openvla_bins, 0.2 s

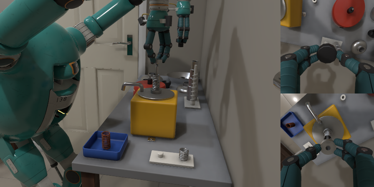R 55 -116 726, -2 95 30, 65 -22 73, 24, tips 0 -20 145, 12 22 146, -12 20 146. L 174 -232 937, -1 95 30, -1 -30 95, 34, tips 0 26 145, 12 -25 146, -12 -25 146. Camera 368, 1 -95 -31

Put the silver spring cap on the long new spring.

128 138 131 128 128 128 19 128 128 128 128 128 128 128 128 128 128 128 128 128 128 128 38 128 128 128 128 128 128 128 128 128
